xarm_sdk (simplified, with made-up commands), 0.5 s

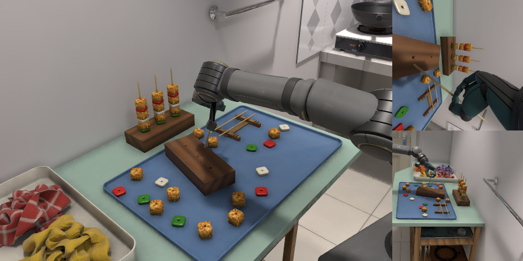R 529 195 166, 19 -71 -68, 95 29 -4, 0, tips 15 32 90, 17 43 92, 5 37 56. Base. Camera -141 634 578, 75 -42 -51, -51 -86 -5
arm.set_servo_cartesian([529.5, 195.3, 166.2, -176.3, 47.1, 109.9])
arm.set_gripper_position(0)
arm.move_thumb(15.0, 31.5, 90.4)
arm.move_index(16.6, 43.0, 91.7)
arm.move_middle(5.5, 36.6, 56.3)
base.move(0.0, 0.0, 0.0)

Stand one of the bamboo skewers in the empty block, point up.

arm.set_servo_cartesian([476.5, 251.1, 173.9, -183.5, 75.5, 102.4])
arm.move_thumb(15.1, 33.9, 89.0)
arm.move_index(17.0, 39.5, 89.6)
arm.move_middle(5.4, 36.6, 56.9)
base.move(0.1, -0.2, 0.0)
